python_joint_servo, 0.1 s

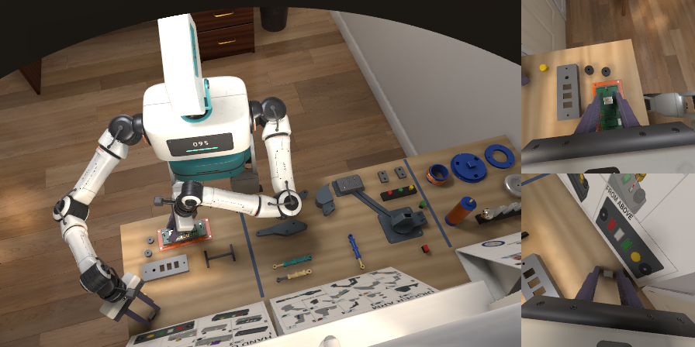R joints 62 42 -48 84 -104 86 -23, 591 -219 783, 25 34 -91, 81 -59 0, 40. L joints 70 4 -71 109 -111 88 15, 332 -145 805, 5 -42 -91, -99 -12 0, 37. Torso joints 204. Base. Camera 877 108 2062, -50 5 -86, 13 99 -2
right.servo_j([1.091, 0.729, -0.840, 1.460, -1.816, 1.497, -0.393])
right.gripper.move(0.040)
left.servo_j([1.229, 0.067, -1.240, 1.904, -1.931, 1.535, 0.260])
left.gripper.move(0.037)
torso.move(0.204)
base.move(0.000, 0.000, 0.000)

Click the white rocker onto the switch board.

right.servo_j([1.092, 0.729, -0.840, 1.461, -1.815, 1.498, -0.393])
left.servo_j([1.242, 0.062, -1.229, 1.903, -1.917, 1.545, 0.264])
